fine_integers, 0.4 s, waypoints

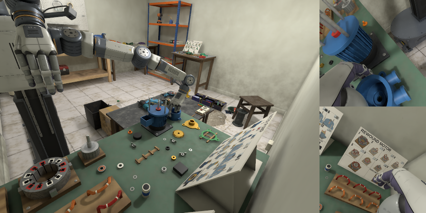R 440 115 388, 0 0 -100, 100 0 0, 96, tips 15 -12 123, 21 106 124, 4 106 125, -13 107 122, -28 104 102. L 313 714 47, -2 10 -99, -18 98 11, 84, tips 15 3 125, 23 -96 126, 6 -97 125, -10 -40 66, -22 -39 60. Base. Camera 920 115 537, -69 54 -48, 59 81 6
43990,11534,38750,-22190,-22232,-90,9600,1497,-1205,12306,2111,10566,12423,395,10635,12532,-1254,10671,12162,-2814,10438,10221,31324,71378,4700,2851,-31119,-1662,8443,1532,299,12477,2341,-9579,12556,632,-9708,12525,-993,-4004,6601,-2155,-3856,5958,0,0,0

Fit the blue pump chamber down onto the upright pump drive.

43991,11530,38752,-22189,-22232,-91,9600,1492,-1200,12307,2112,10562,12425,393,10631,12533,-1256,10666,12164,-2815,10434,10224,31325,71376,4709,2870,-31112,-1650,6349,1655,-3574,12215,2261,-7607,12592,627,-7769,12374,-993,-4004,6301,-2055,-3955,5758,-11,-2,-1
